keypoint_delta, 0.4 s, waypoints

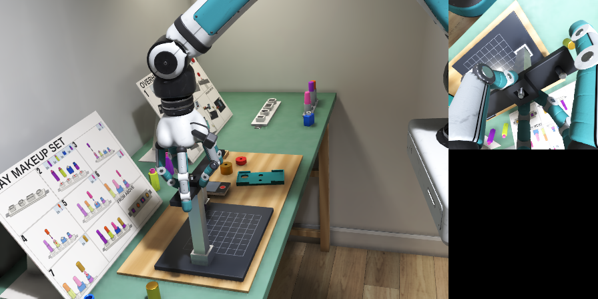R -113 453 859, 1 100 2, -95 0 32, 29, tips 0 -25 146, 89 -29 145, 11 18 145, -11 18 145, -89 -29 145. Base. Camera 670, -4 42 91, 100 10 0

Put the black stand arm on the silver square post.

R501508500486501506513501496t500541466i501500500m494465476r507465476l500500500 B500500500
